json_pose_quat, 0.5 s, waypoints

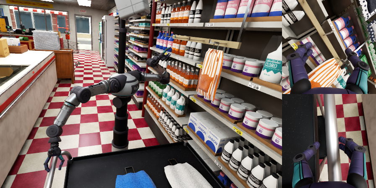R 74 -667 926, 43 -42 -80, -70 -71 0, 34, tips 0 -23 96, 8 22 96, -8 22 97. L 264 222 1425, 50 71 50, 16 -64 75, 60, tips 0 36 96, 8 -35 97, -8 -35 97. Camera 648 -1001 1560, -40 84 -37, 88 46 8
{"right": {"position": [0.074, -0.667, 0.926], "rotation": [0.120, 0.877, -0.362, 0.294], "gripper": 0.034, "thumb": [0.000, -0.023, 0.096], "index": [0.008, 0.022, 0.096], "middle": [-0.008, 0.022, 0.097]}, "left": {"position": [0.264, 0.222, 1.425], "rotation": [0.036, 0.269, 0.422, 0.865], "gripper": 0.060, "thumb": [0.000, 0.036, 0.096], "index": [0.008, -0.035, 0.097], "middle": [-0.008, -0.035, 0.097]}}

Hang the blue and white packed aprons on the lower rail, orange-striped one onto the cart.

{"right": {"position": [0.065, -0.649, 0.974], "gripper": 0.032, "thumb": [0.000, -0.021, 0.095], "index": [0.008, 0.021, 0.096], "middle": [-0.008, 0.021, 0.097]}, "left": {"rotation": [0.037, 0.269, 0.422, 0.865]}}
